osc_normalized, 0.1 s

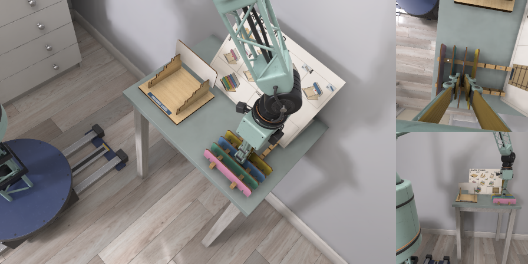R 595 -705 60, 0 0 -100, 100 0 0, 14. Base. Camera 86 -821 947, 44 26 -86, 69 -71 14

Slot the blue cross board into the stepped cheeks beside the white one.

[0.000, 0.000, 0.000, 0.000, 0.000, 0.000, 1.00, 0.000, 0.000, 0.000]
